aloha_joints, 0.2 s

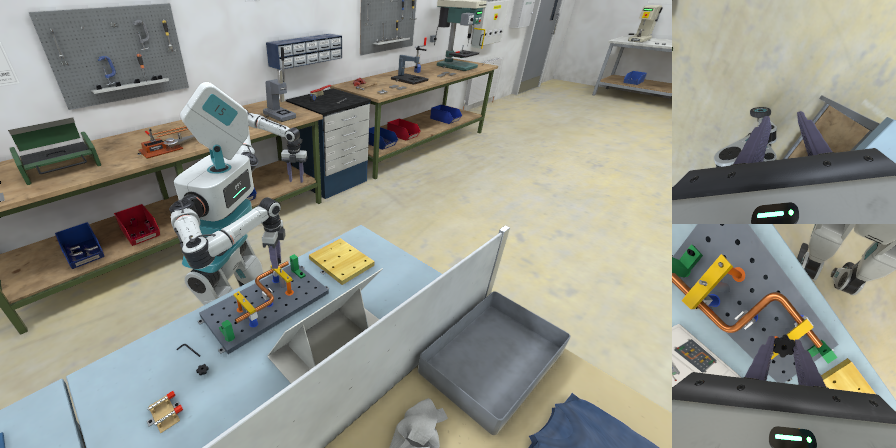R joints 95 47 -84 115 -83 98 -122, 399 -189 165, 0 -1 -100, -18 98 -1, 35. L joints 51 132 -52 132 113 -78 106, 202 470 183, 0 0 -100, 98 17 0, 50. Torso joints 358. Base. Camera 1021 -1233 1147, -27 78 -56, 95 32 -2
[0.887, 2.307, -0.915, 2.303, 1.973, -1.360, 1.847, 0.39, 1.654, 0.828, -1.464, 2.014, -1.446, 1.708, -2.126, 0.28, 0.358, 0.000, 0.000, 0.000]

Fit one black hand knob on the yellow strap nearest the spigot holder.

[0.888, 2.307, -0.915, 2.302, 1.974, -1.360, 1.846, 0.39, 1.612, 0.800, -1.481, 2.001, -1.496, 1.665, -2.175, 0.00, 0.358, 0.000, 0.000, 0.000]
